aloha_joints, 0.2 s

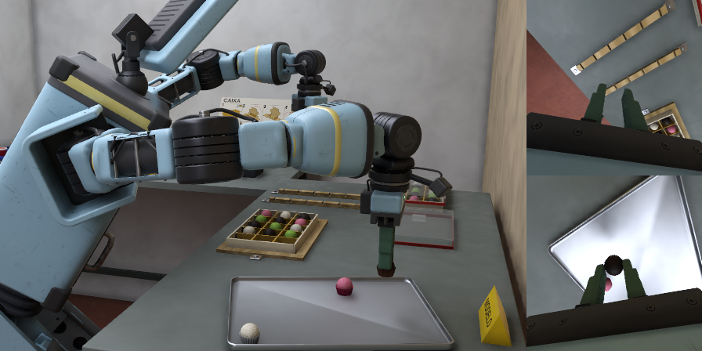R joints 143 57 -111 78 -78 90 43, 570 -441 91, 0 0 -100, -41 -91 0, 26. L joints 151 40 -113 76 -67 93 53, 590 305 171, 0 0 -100, 35 -94 0, 25. Torso joints 345. Base. Camera 221 -1430 458, 14 97 -22, 99 -14 1
[2.641, 0.696, -1.974, 1.328, -1.174, 1.623, 0.922, 0.23, 2.496, 0.992, -1.931, 1.370, -1.368, 1.571, 0.758, 0.24, 0.345, 0.000, 0.000, 0.000]

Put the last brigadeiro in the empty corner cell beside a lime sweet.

[2.645, 0.695, -1.973, 1.327, -1.174, 1.626, 0.922, 0.23, 2.548, 0.984, -1.957, 1.527, -1.335, 1.560, 0.914, 0.23, 0.344, 0.000, 0.000, 0.000]
